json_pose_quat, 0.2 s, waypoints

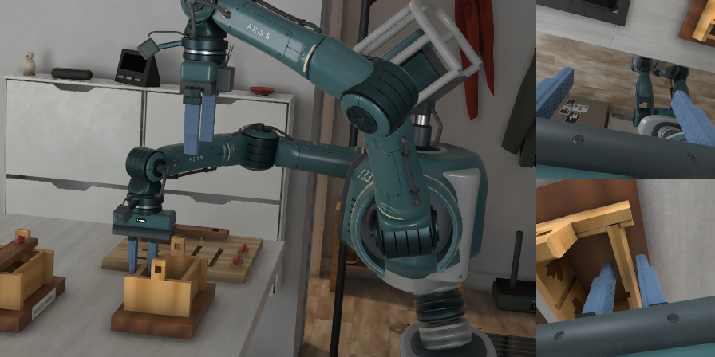R 528 58 1000, 0 -1 -100, 100 -1 0, 24. L 378 335 1313, 0 0 -100, 0 -100 0, 110. Base. Camera 124 1651 1545, 11 -97 -21, -99 -12 7
{"right": {"position": [0.528, 0.058, 1.000], "rotation": [0.002, 0.709, 0.705, -0.002], "gripper": 0.024}, "left": {"position": [0.378, 0.335, 1.313], "rotation": [0.000, 1.000, 0.000, 0.001], "gripper": 0.110}, "base": [0.000, 0.000, 0.000]}

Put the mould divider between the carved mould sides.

{"right": {"position": [0.528, 0.052, 1.024]}}
